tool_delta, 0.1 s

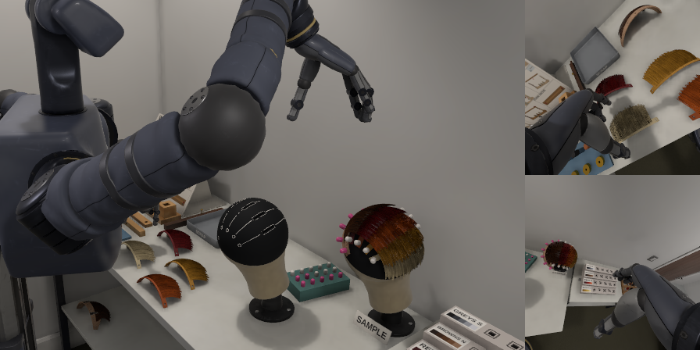R 115 230 897, 0 100 0, 98 0 21, 96, tips 15 -12 123, 21 106 124, 4 106 125, -13 107 122, -28 104 102. L -344 731 1498, -26 95 -20, -75 -33 -57, 63, tips 15 6 124, 15 -100 125, 6 -44 75, -10 -40 66, -21 -39 60. Base. Camera 849, 1 36 93, 100 -3 0

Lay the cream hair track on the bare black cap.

R500500500 L495500512499500499499t500500500i500500500m500500500r500500500l500500500
